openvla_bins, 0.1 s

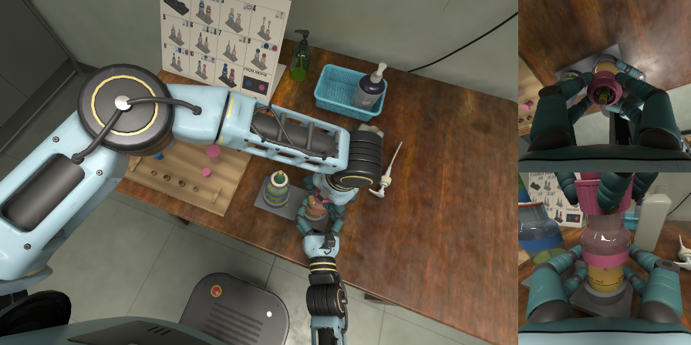R 150 87 661, 3 -86 51, 100 3 0, 51, tips 18 -32 130, 19 35 131, -19 35 131, -19 -33 131. L 152 47 586, 3 30 95, 69 68 -23, 27, tips 19 21 130, 19 -22 130, -19 -22 130, -19 22 131. Base. Camera 711, 1 -41 -91

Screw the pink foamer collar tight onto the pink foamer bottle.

128 128 128 128 128 128 83 128 128 128 128 128 128 128 128 128 128 128 128 128 128 129 124 126 129 28 128 128 128 128 128 128 128 128 128 128 128 128 128 128 128
